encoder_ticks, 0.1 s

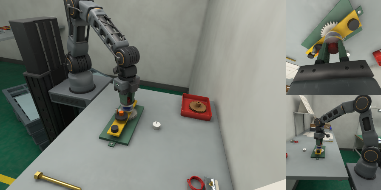R joints 30 16 105 0 59 1, 430 -212 104, -1 0 -100, 51 86 0, 27. Torso joints 479. Base. Camera 621 -750 482, -19 83 -53, 97 25 5
2386,2229,3244,2045,2724,2058,27,479,0,0,2048

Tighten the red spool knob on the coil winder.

2386,2228,3244,2045,2723,2068,42,479,0,0,2048
